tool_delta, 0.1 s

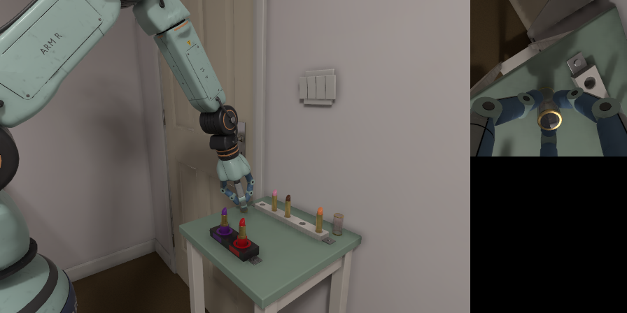R 17 307 712, 24 95 19, 90 -14 -40, 16, tips 0 -15 146, 12 7 145, -16 10 146. Camera 344, 0 24 97, 100 1 0

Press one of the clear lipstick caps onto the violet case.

R502503478501500500485t500521488i476487483m527484481
